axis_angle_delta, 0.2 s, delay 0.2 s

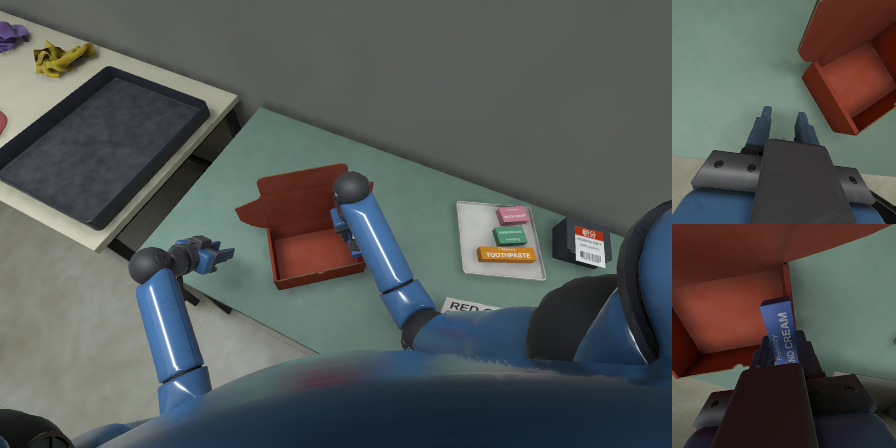R 473 -140 132, 4 -7 -100, 4 -100 7, 34. L 498 205 130, 44 -39 -80, -62 -78 4, 35. Base. Head -12 61. Camera 95 -14 903, 47 -10 -88, -21 -98 0

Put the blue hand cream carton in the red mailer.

right position: 1.3 3.0 -0.7; rotation: 0.83 0.46 -0.31 4.9; gripper: 3.0
left position: -0.1 0.0 0.0
base: 0.0 0.0 0.0
